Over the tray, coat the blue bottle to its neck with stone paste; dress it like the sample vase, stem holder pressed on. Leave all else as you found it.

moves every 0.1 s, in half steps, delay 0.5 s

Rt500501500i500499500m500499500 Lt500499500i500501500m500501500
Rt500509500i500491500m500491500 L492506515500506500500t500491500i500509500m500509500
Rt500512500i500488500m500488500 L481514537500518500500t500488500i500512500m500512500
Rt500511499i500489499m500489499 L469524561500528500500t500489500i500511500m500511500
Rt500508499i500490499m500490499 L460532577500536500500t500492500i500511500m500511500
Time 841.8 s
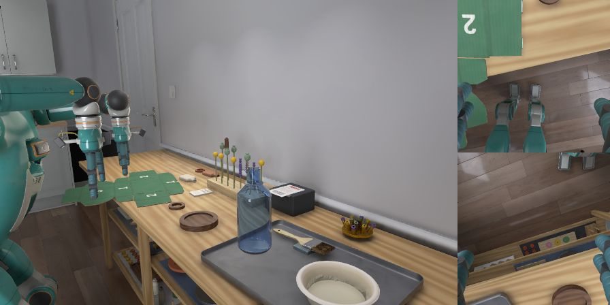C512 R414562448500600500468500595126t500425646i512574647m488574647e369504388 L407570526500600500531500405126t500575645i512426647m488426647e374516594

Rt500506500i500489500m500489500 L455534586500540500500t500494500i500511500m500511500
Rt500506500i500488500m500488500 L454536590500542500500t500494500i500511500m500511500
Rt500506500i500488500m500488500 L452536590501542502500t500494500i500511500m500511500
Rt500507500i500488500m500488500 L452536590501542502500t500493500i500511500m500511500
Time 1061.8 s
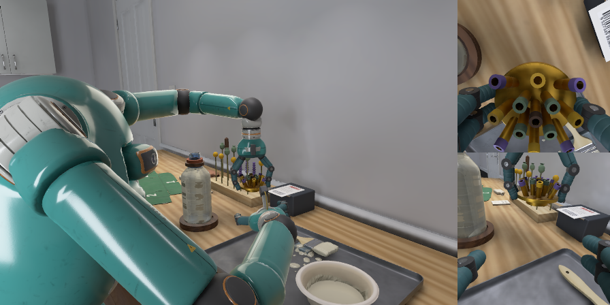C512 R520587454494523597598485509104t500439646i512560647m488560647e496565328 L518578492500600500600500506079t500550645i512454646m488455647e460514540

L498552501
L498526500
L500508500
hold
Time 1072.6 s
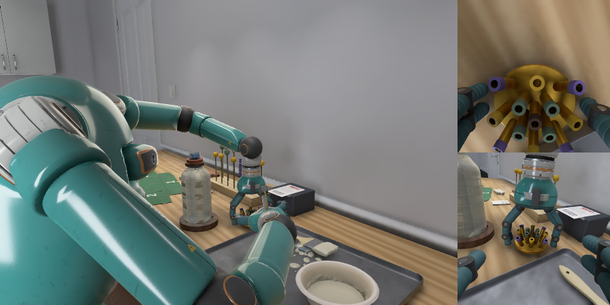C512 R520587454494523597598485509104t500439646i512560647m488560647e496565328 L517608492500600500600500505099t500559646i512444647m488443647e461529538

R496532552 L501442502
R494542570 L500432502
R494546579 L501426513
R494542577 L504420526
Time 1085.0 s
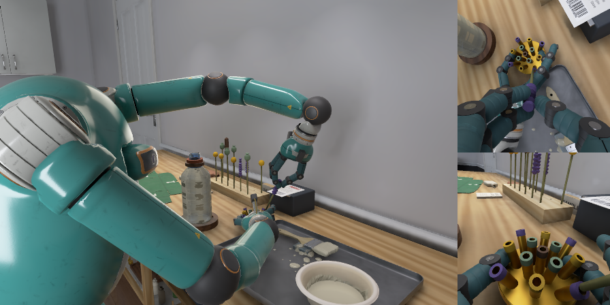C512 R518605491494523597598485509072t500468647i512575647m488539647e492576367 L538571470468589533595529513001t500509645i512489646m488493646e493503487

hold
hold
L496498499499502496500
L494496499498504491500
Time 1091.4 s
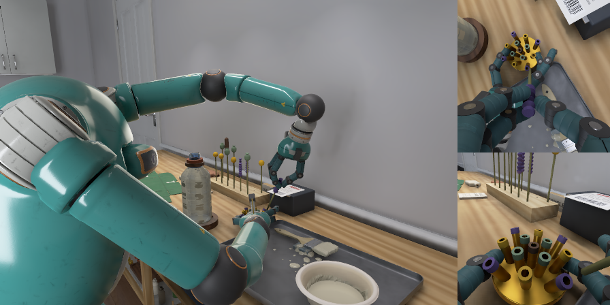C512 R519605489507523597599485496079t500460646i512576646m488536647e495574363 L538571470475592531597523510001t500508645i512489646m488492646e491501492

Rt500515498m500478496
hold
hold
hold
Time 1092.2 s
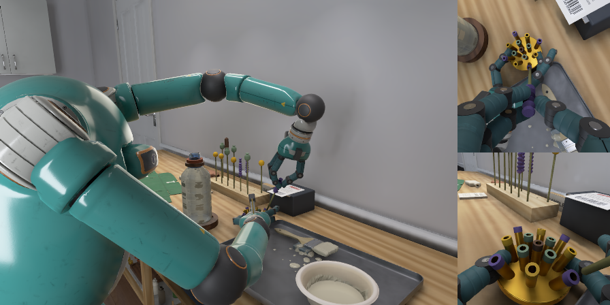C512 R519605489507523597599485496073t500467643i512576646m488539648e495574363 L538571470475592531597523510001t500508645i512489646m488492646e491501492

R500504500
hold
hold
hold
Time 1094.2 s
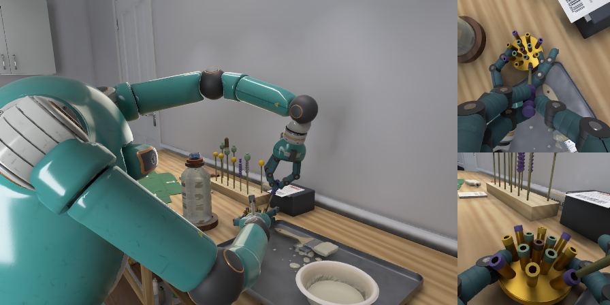C512 R519606489507522597599484496072t500468644i512576646m488539648e494575363 L535572469479593531598519509001t500509645i512489646m488493646e490499496

R500502500 L497514505
L499510506
hold
Lm500501500
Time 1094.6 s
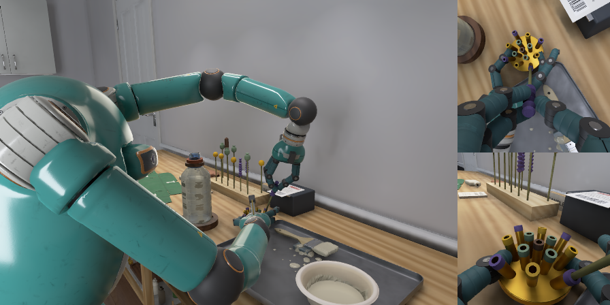C512 R519606489507522597599484496072t500468644i512576646m488539648e494575363 L535573470479593531598519509001t500509645i512489646m488493646e490500496

hold
L500500500
hold
hold
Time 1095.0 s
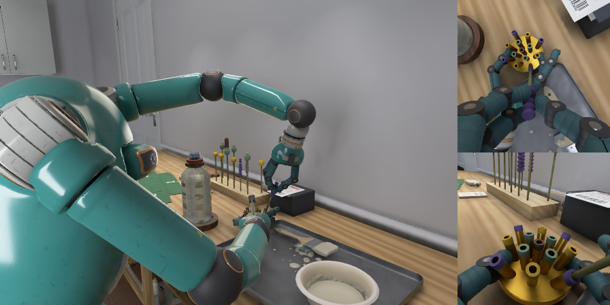C512 R519606489507522597599484496072t500468644i512576646m488539648e494575364 L535575471479593531598519509000t500509645i512489646m488494646e490501497

hold
hold
Lt500498499i500502499m500501500
Lt500501500i500499500m500499500
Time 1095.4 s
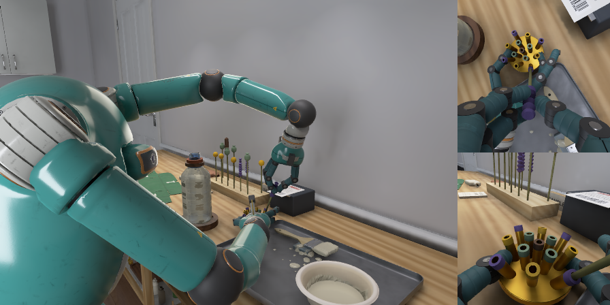C512 R519606489507522597599484496072t500468644i512576646m488539648e494575364 L535575470479593531598520509000t500509645i512489646m488494646e490501497

Lt500502500i500498500m500498500
Lt500503500i500497500m500496500
Lt500504500i500496500m500495500
Lt500507500i500493500m500489500
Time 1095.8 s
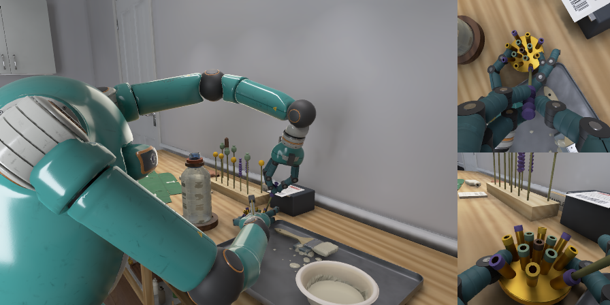C512 R519606489507522597599484496072t500468644i512576646m488539648e494575364 L535575470479593531598520509000t500509645i512489646m488494646e490501497

Lt500506500i500493500
Li500498500m500494500
Li500502500
Lt500501500
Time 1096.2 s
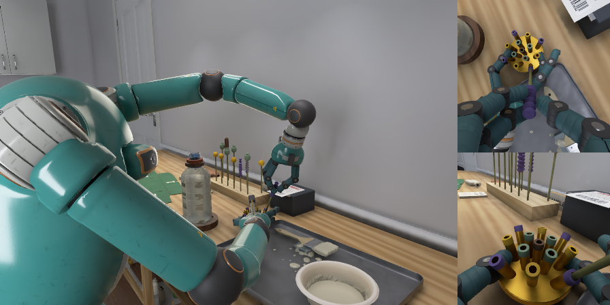C512 R519606489507522597599484496072t500468644i512576646m488539648e494575363 L535575471479593531598520509006t500511645i512486646m488492646e490501497

hold
hold
L509472490
L511448478
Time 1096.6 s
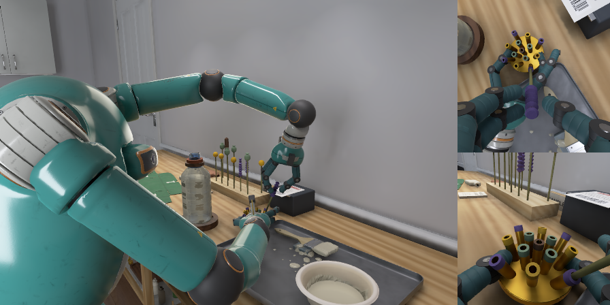C512 R519606489507522597599484496072t500468644i512576646m488539648e494575363 L535575471479593531598520509020t500518645i512480646m488482646e490501497

L492452482
L471476493
L474496504
L488510507
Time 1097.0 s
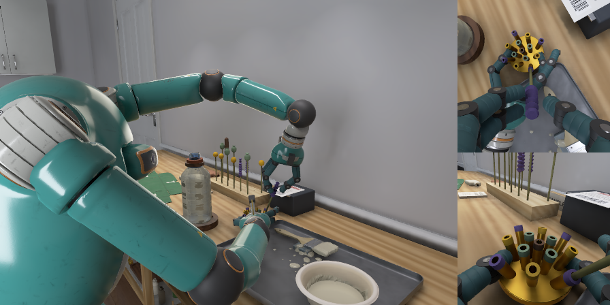C512 R519606489507522597599484496072t500468644i512576646m488539648e494575363 L535574470479593531598520509019t500518645i512483646m488482646e490501497

L492524508500500500500
L489534512m500500501
L486538515
L487536513t500503502
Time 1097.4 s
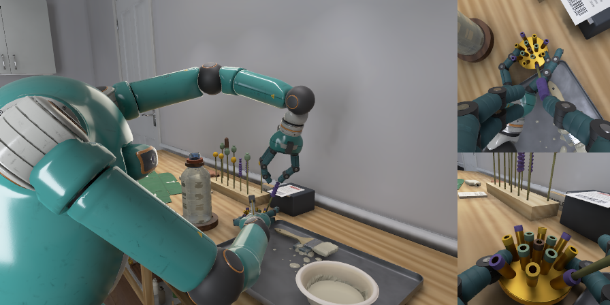C512 R519606489507522597599484496072t500468644i512576646m488539648e494575363 L532566467479593531598519509019t500518645i512483646m488482646e489496497

L491528510t500504503
L496520509t500505503
Lt500506503
Lt500507504
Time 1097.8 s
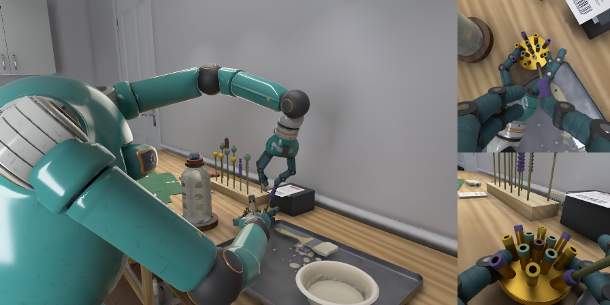C512 R519606489507522597599485496072t500468644i512576646m488539648e493575364 L531569468480593531598518508017t500516644i512483646m488482647e488496499

Lt500508504
Lt500509504
hold
Lt500509503
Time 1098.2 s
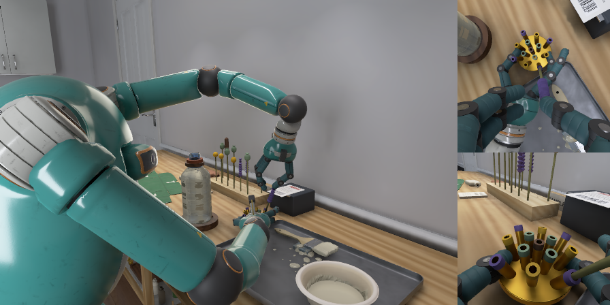C512 R519606489507522597599485496072t500468644i512576646m488539648e493575364 L530572469481593531598518508016t500515644i512483646m488482647e488497501

L498504510t500515503i500494501m500495500
L501478504501500504500t500515503
L505466524495510503500t500512501
L506470563490528500500t500500499i500498500
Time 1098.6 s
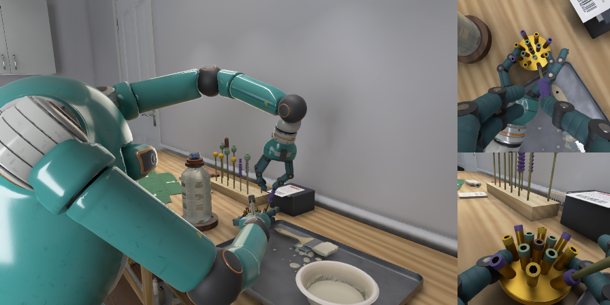C512 R519606489507522597599485496072t500469644i512576646m488539648e493575364 L530571469481593531598517508017t500517645i512483646m488482647e488497501

L502488599485538501500t500494498
L496496612484542500500t500493499
L497498610482544500500t500495499
L499498611484544500500e439498578
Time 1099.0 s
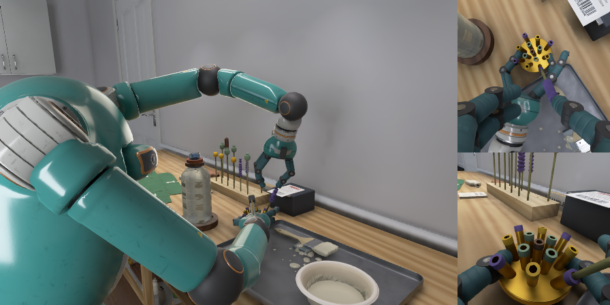C512 R519606489507522597599485496072t500469644i512576646m488539648e494576364 L530569470480593531598519507035t500530648i512478647m488478647e488497501

L498498613484542498500e439500568
L498498613484542498500e438504562
L499498611484544498500
L499502611484544500500
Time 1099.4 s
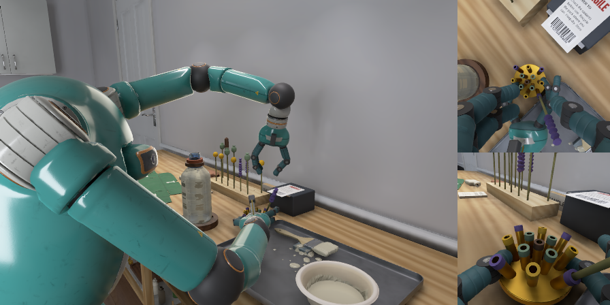C512 R519606489507522597599484496072t500469644i512576646m488539648e494575363 L530565490488596525596517477032t500526646i512477647m488477647e479494516

L501496609484542498500
L500498607486542499500
L500502590488536499500
L500508564492526500500
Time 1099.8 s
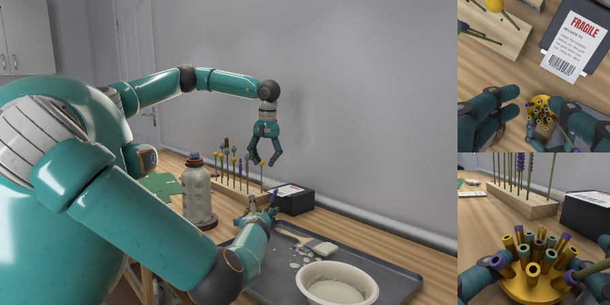C512 R519606489507522597599484496072t500469644i512576646m488539648e493575363 L530565514496599516584512447030t500524646i512477647m488477647e465494532

L500510537496516499500
L501506515498508500500
hold
hold
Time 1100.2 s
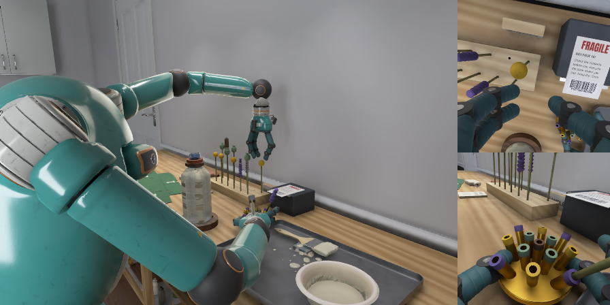C512 R519606489507522597599484496072t500469644i512576646m488539648e494575363 L530564537499600505564504423030t500524646i512477647m488477647e456497540

hold
hold
L505516495498500500500
L510530492496498501500
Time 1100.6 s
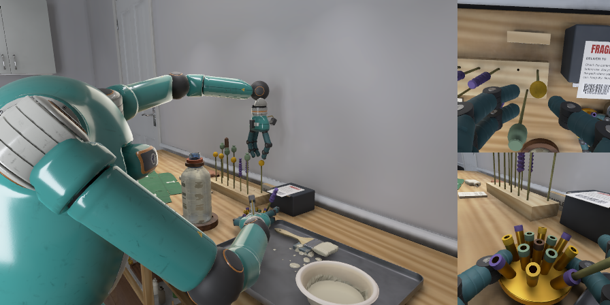C512 R519606489507522597599484496072t500469644i512576646m488539648e494575363 L530566544500600501555501417030t500524646i512477647m488477647e455500541

L509536496
L504532499
L500518500
hold
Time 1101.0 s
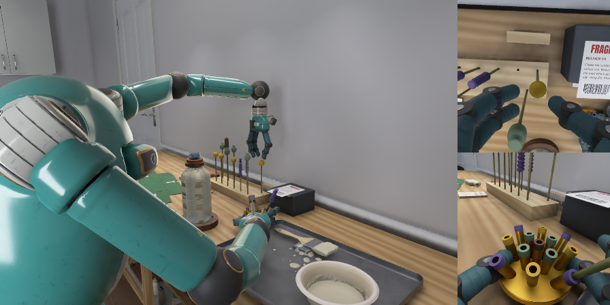C512 R519606489507522597599484496072t500469644i512576646m488539648e494575363 L530566544500600501555501417030t500524646i512477647m488477647e455500541

hold
hold
hold
Lt500495500i500506500m500506500
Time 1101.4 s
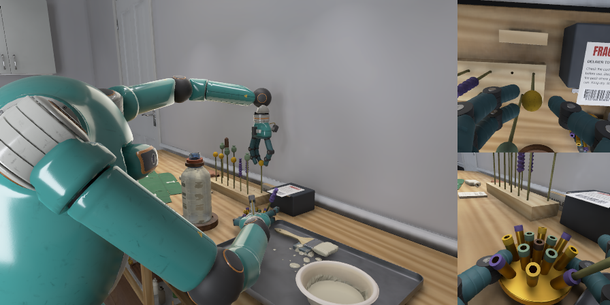C512 R519606489507522597599484496072t500469644i512576646m488539648e494575363 L531573543499600499556500417030t500524646i512477647m488477647e457503540

hold
Lt500495500i500506500m500506500
Lt500495500i500506500m500506500
Lt500495500i500506500m500506500
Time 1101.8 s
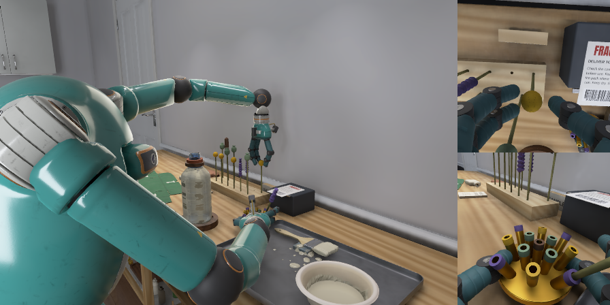C512 R519606489507522597599484496072t500469644i512576646m488539648e493575363 L531573543499600500556500417030t500524646i512477647m488477647e457503540

Lt500495500i500506500m500506500
Lt500498499i500502499m500502499
Lt500490496i500508497m500507497
Lt500479490i500516493m500515493
